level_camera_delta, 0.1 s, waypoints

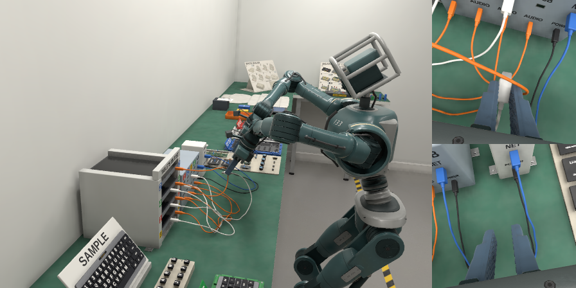R 105 569 1657, -49 87 10, 18 -1 98, 20. L 73 596 1475, -49 87 9, 18 0 98, 15. Base. Camera 1544, 1 31 95, 100 -4 0

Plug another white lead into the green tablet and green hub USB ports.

R500500499 L499501500500499501485 B499479501
